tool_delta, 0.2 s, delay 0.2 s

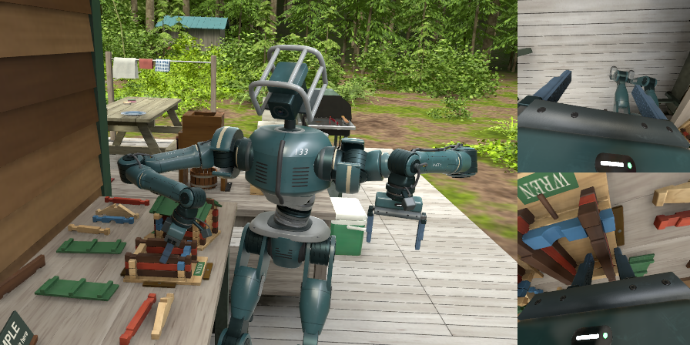R -260 640 1224, -40 92 2, -4 0 -100, 37. L 364 484 1048, 0 100 0, -96 0 28, 110. Base. Camera 722, 1 29 96, 100 -4 0

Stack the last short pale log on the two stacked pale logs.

R465487475500502501500 L500500500 B500500500
